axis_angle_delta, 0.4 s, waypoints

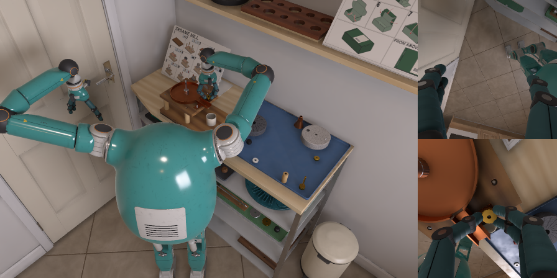R 496 -149 148, 0 0 -100, 30 -95 0, 15, tips 0 -15 145, 12 17 146, -12 16 146. L 251 378 239, 0 -1 -100, -35 -94 1, 126, tips 0 75 145, 12 -74 147, -12 -74 147. Base. Camera -796 -186 1198, 69 2 -73, 2 -100 0

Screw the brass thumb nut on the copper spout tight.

right position: 0.2 0.0 0.0; rotation: 0.00 0.00 -1.00 53.6; gripper: 0.0; thumb: 0.0 2.6 -1.4; index: 0.0 -2.2 -0.9; middle: 0.0 -2.3 -1.0
left position: 0.0 0.0 0.0; rotation: 0.58 0.13 0.80 0.9
base: 0.0 0.0 0.0
